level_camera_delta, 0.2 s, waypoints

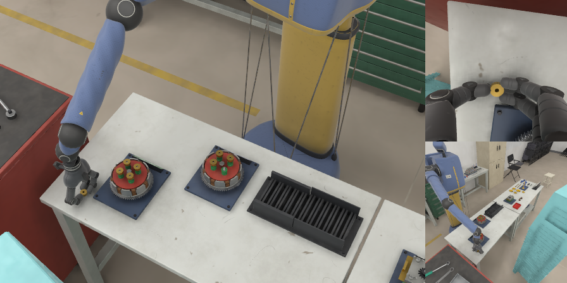R -518 1746 1134, 0 100 0, 45 0 89, 15, tips 0 -21 157, 15 17 159, -15 17 160. Base. Camera 1749, -2 79 62, 100 3 0

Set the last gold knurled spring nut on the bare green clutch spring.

R500489500500500500485t500503499i500496499m500496499 B500500500
